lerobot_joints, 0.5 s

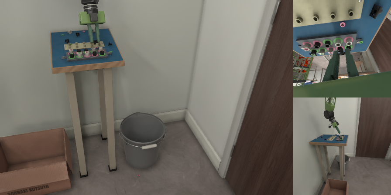R joints 1 66 84 -25 54 -34, 900 -91 852, -33 -34 -88, 79 -61 -6, 19. Torso joints 816. Camera -46 -848 1401, 73 37 -58, 47 -88 4
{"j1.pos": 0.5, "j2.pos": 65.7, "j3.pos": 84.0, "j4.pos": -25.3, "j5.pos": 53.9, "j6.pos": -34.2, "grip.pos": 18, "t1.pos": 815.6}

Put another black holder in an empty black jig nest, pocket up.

{"j1.pos": -0.8, "j2.pos": 69.8, "j3.pos": 81.1, "j4.pos": -32.6, "j5.pos": 69.3, "j6.pos": -22.3, "grip.pos": 13, "t1.pos": 815.7}
